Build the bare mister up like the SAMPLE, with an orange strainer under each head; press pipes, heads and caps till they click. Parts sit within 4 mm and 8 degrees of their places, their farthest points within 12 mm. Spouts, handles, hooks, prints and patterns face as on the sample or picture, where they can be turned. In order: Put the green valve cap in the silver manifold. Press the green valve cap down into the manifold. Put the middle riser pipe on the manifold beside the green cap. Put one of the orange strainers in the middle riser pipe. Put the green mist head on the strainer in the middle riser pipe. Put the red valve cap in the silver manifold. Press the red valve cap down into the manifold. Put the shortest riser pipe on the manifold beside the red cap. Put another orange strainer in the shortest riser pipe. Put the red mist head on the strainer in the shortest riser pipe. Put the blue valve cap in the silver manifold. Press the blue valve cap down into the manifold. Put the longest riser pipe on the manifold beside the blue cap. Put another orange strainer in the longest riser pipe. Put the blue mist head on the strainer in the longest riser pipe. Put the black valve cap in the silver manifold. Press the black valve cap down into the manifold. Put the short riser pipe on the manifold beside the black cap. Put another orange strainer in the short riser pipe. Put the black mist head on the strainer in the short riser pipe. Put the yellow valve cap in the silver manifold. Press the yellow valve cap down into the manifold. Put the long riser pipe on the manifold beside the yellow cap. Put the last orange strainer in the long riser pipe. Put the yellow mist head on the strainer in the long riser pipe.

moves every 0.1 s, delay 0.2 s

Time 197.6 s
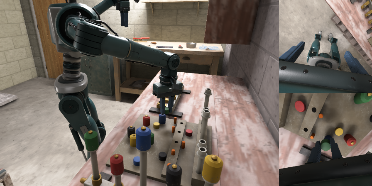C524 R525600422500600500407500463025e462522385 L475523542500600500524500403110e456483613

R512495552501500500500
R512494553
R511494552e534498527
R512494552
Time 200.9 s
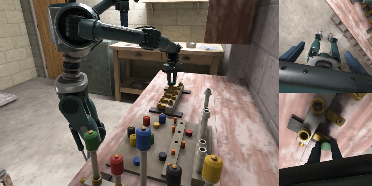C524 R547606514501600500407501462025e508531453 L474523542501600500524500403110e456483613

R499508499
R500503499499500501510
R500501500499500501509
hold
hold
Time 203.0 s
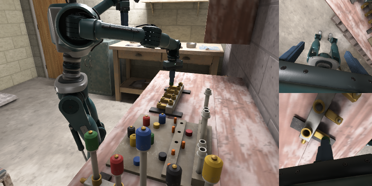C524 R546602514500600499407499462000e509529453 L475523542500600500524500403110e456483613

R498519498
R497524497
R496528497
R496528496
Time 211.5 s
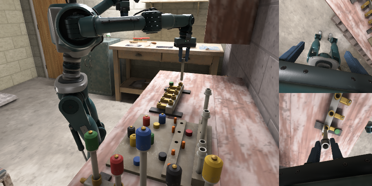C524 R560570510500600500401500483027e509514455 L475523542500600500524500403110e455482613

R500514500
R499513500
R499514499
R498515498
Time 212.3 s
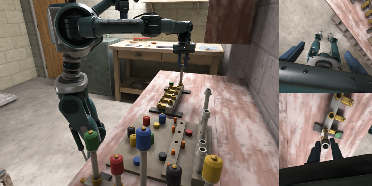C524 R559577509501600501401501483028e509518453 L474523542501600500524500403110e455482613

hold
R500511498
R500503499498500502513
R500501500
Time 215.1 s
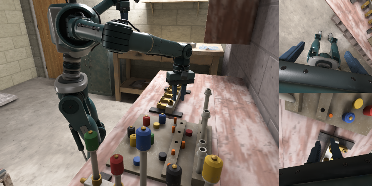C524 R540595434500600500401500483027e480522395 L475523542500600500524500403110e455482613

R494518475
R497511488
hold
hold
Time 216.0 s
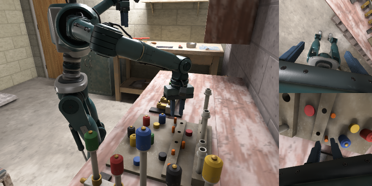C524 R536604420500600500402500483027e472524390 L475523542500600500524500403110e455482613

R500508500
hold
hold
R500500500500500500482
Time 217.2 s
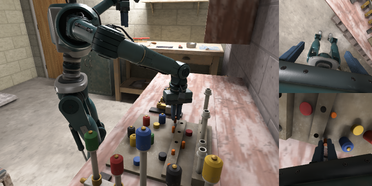C524 R536608421500600500402500482011e473524391 L475523541500600500524500403110e455482613

R512472547e522496516
R514474549e527494521
R513476549
R513476550
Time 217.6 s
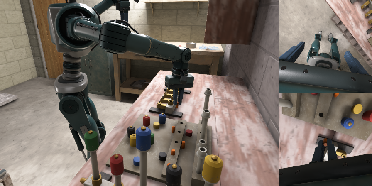C524 R539596435500600500402500482011e479522395 L475523542500600500524500403110e455482613

R513477549
R513477550
R513477549
R513476550
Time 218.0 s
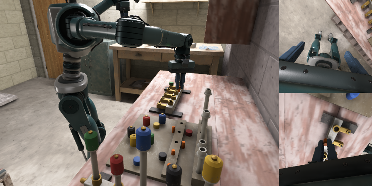C524 R545586456500600500402500482011e491519406 L475523542500600500524500403110e455482613

R512476550
R512476550
R513476549e518488544
R513477549e515487546
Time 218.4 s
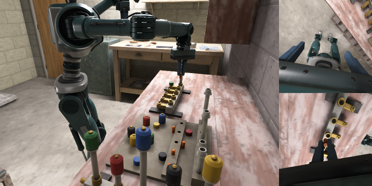C524 R550576477499600500402499482011e501516421 L475523542500600500524500403110e455482613

R513478549
R512481548
R511488540
R508497528
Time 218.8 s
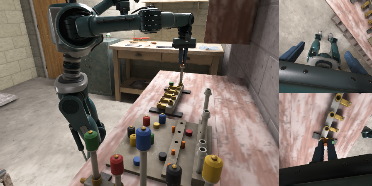C524 R555566497499600500402499482011e507512440 L475523542500600500524500403110e455482613

R504501514
hold
hold
hold
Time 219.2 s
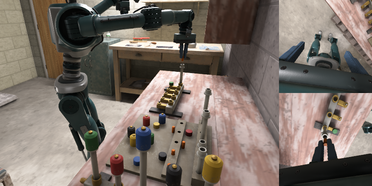C524 R559563510499600500402499482011e509511454 L475523542500600500524500403110e455482613

R501508499
R501515498
R500517498
R500514499
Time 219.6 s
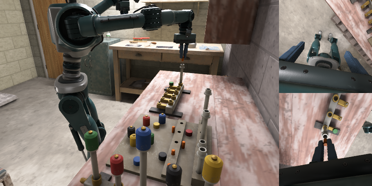C524 R559564510499600500402499482011e509511454 L475523542500600500524500403110e455482613

R500512500
R500510500
R499506500
hold
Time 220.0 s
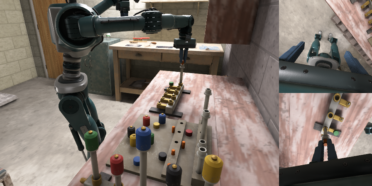C524 R559570509499600500402499482011e509514453 L475523542500600500524500403110e455482613

R500500500
hold
R500500500501500500513
hold
hold
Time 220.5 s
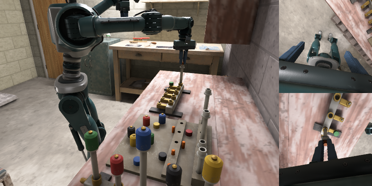C524 R559572509499600500402499482011e509515453 L475523542500600500524500403110e455482613

hold
R500499500
R500490498
R498481494
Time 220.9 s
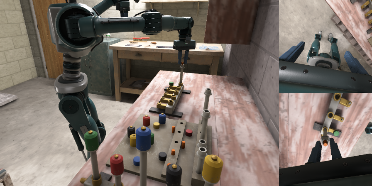C524 R559572509499600501402499482024e509515453 L475523542500600500524500403110e455482613

R492483481
R485493467499500500521
R481503456
R478509450
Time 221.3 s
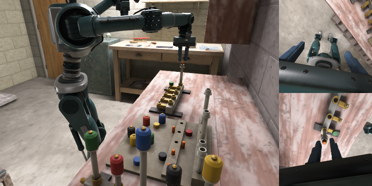C524 R557566506500600501402500482024e509512448 L475523542500600500524500403110e455482613

R477512449
R477514449
R477514449
R477514449
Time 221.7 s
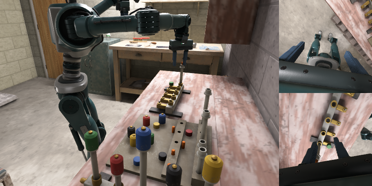C524 R549569486500600500402500482045e503513426 L475523542500600500524500403110e455482613

R478514449e468503456
R478514449
R478514448
R478514449500501501500
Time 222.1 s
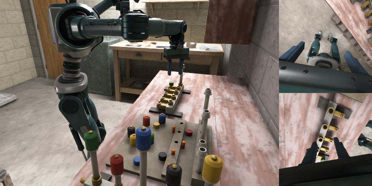C524 R539575465500600500402500482045e492516407 L475523542500600500524500403110e455482613

R478514449
R478514449
R478514449
R478514448
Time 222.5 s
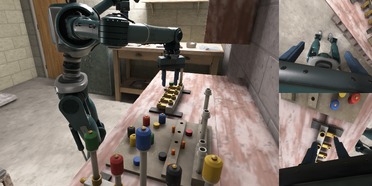C524 R530581443500600500401500483045e475518392 L475523542500600500524500403110e455482613

R478514449
R478513448
R478514448
R479514449e462501493
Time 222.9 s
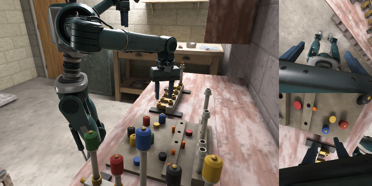C524 R521587422500600501401500483045e458520383 L475523542500600500524500403110e455482613

R478516449e465502495
R479516452499500499500e471502497
R483517462e479500498
R488517472e488501500
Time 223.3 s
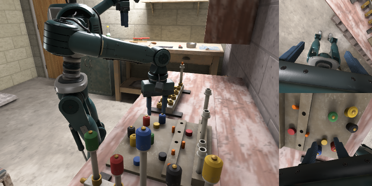C524 R511593400500600501401500483045e442520379 L475524542500600500524500403110e455483613

R494511485
R498504495
hold
hold
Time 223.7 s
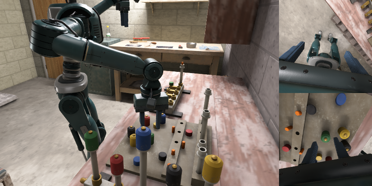C524 R506600388500600500401500483045e435521379 L475523542500600500524500403110e455482613

R500512501500500501500
R500524502
R499528501
R499523500
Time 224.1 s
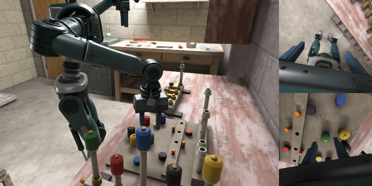C524 R506601388500600500401500483045e436520379 L475523542500600500524500403110e455482613

R499513500
hold
R501500500
R501500500500500500460
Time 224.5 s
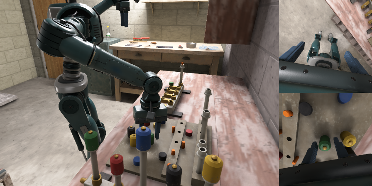C524 R506611389499600500401499483045e440520379 L475523542500600500524500403110e455482613

R500500500500500500460
R500500500500500500460
hold
hold
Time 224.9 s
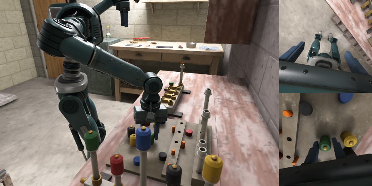C524 R506611389499600500401499483032e440520379 L475523542500600500524500403110e455482613

hold
R500498501
R503488506
R506478513
R512473527
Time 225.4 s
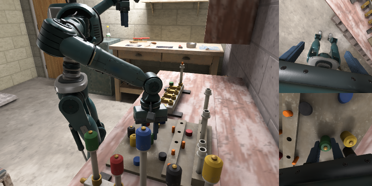C524 R506611389499600500401499483029e440520379 L475523542500600500524500403110e455482613

R517473539
R521476547
R522479549
R522481549
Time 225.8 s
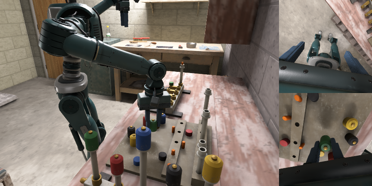C524 R510601399500600500401500483029e442520380 L475523542500600500524500403110e455482613

R523481550501501500500
R522481551
R522481550
R522481549e540494520 Le500500499
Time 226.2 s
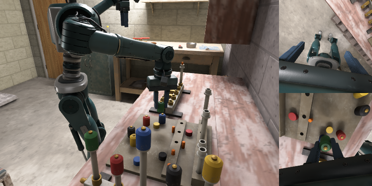C524 R520592419500600500401500483029e456520383 L475523542500600500524500403110e455482613

R522481549
R522480549
R521481549
R522481549
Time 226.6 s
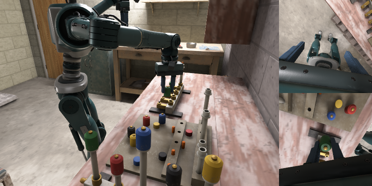C524 R529584440500600500401500484029e473518391 L475523541500600500524500403110e455482613

R522481549
R522481550
R522481550e530489540
R522481549e528487544
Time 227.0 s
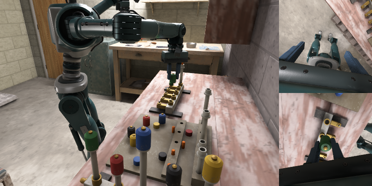C524 R538576460499600500401499484029e489516404 L475523542500600500524500403110e455482613

R522480549
R522481549
R522481549
R522482549
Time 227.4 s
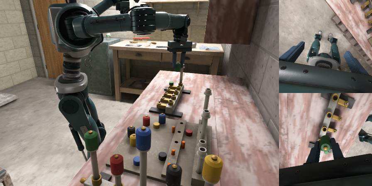C524 R547568481499600500401499484029e501511422 L475524542500600500524500403110e455482613

R522485547
R518492539
R513499529
R507502514
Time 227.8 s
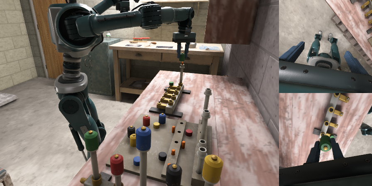C524 R556560502499600500401499484029e508509445 L475523542500600500524500403110e455482613

R502501504
hold
hold
R499512500
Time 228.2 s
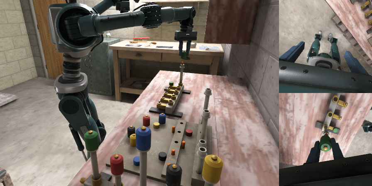C524 R559560510499600500401499483029e509509455 L475523542500600500524500403110e455482613

R498522500
R498524499
R499519500
R500516500
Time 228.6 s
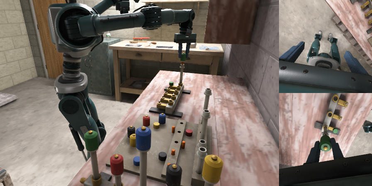C524 R559564510499600500401499484029e509511454 L475523542500600500524500403110e455482613

R500514500
R500513500
R499518499
R498520498
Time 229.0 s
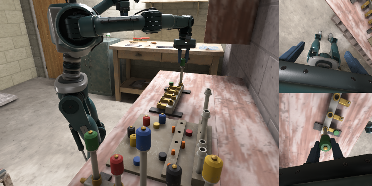C524 R559570510499600501401499484029e509514453 L475523542500600500524500403110e455482613

R498524498
R498525498
hold
hold
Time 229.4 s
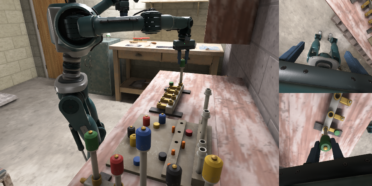C524 R559573510501600501401501484030e509515453 L474523542501600500524500403110e455482613

R499510498
R500503499498500502513
R500501499
hold
hold
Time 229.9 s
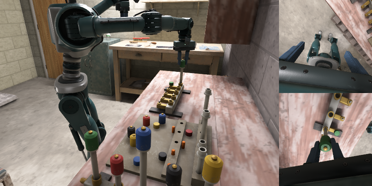C524 R559573510500600501401500484032e509515453 L475524542500600500524500403110e455483613

R499496500
R500485500
R500474499
R498473495500498500500
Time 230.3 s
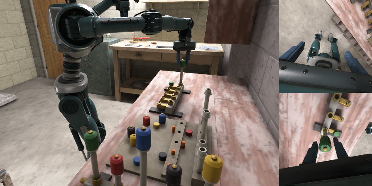C524 R559573509499600500401499484042e509515454 L475523542500600500524500403110e455482613

R495481487501496500500
R490494472501493500500
R485506460500491500500
R481514452500489500500
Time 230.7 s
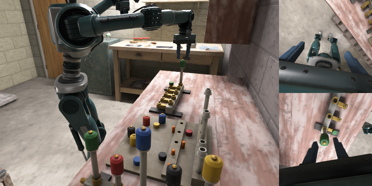C524 R558563507499600500402499481042e509511450 L475523542500600500524500403110e455482613

R479519450500488501500e484505446
R480520450500487501500
R480521450500486501500
R480521451500485500500
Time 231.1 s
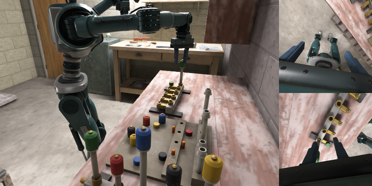C524 R551568488500600500406500466042e504512429 L475523542500600500524500403110e455482613

R481521450500485500500
R481521450500485500500
R482521449500485501500
R483521449500485501500
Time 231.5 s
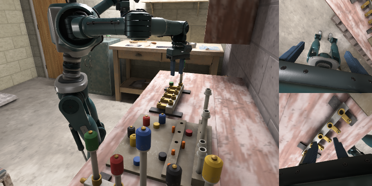C524 R542576468500600501415500447042e494516410 L475523542500600500524500403110e455482613

R485521448499485500500
R488521448500485500500
R491521448500485500500
R495522447500485500500
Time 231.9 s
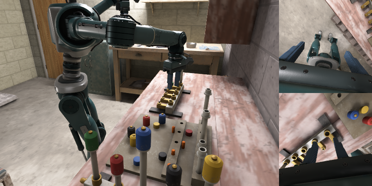C524 R535585446500600500429500430042e481519396 L475523542500600500524500403110e455482613

R500521447499486500500
R507519450499487500500
R514517455500488500500
R522517458500489500500
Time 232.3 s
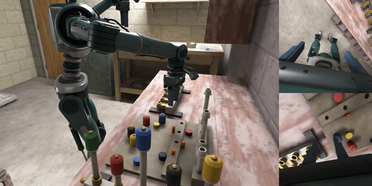C524 R533594424499600501445500417042e470521389 L475523542500600500524500403110e455482613

R527518459499489500500e517504510
R524519467499490500500e519503512
R518518477499492499500
R510512488
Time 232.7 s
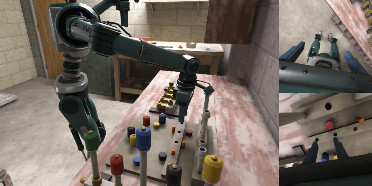C524 R541602406499600501459500409042e472523390 L475523542501600500524500403110e455482613

R503504496
hold
hold
R499506502
